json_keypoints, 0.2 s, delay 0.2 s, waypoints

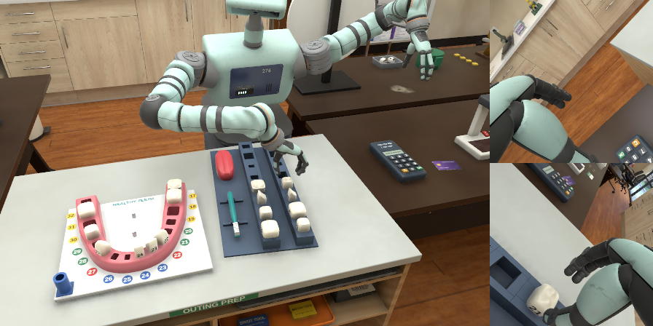R 548 -22 93, 0 0 -100, 11 99 0, 44, tips 13 11 104, 18 67 105, 4 68 105. L 417 414 293, 0 0 -100, -100 0 0, 81, tips 13 10 103, 18 -89 104, 3 -90 105. Base. Camera 1347 -363 733, -79 21 -58, 26 97 0
{"right": {"points": [547.8, -22.2, 212.8, 544.6, -53.7, 92.8, 551.6, 9.5, 92.8], "thumb": [13.0, 11.1, 104.4], "index": [17.8, 67.1, 105.2], "middle": [3.6, 67.7, 105.4]}, "left": {"points": [417.3, 414.5, 412.5, 366.8, 414.5, 292.7, 467.4, 414.5, 292.4], "thumb": [12.7, 10.3, 103.3], "index": [17.8, -89.0, 104.3], "middle": [3.5, -89.5, 105.2]}, "base": [0.0, 0.0, 0.000]}

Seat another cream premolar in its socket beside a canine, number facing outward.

{"right": {"points": [547.3, -22.5, 207.0, 544.7, -53.9, 87.0, 551.5, 9.0, 87.1], "thumb": [12.9, 11.3, 104.4], "index": [17.8, 66.5, 105.2], "middle": [3.6, 66.6, 105.4]}, "left": {"points": [417.1, 413.9, 412.7, 366.7, 414.0, 292.8, 467.3, 414.0, 292.7]}, "base": [0.9, 0.9, -0.001]}
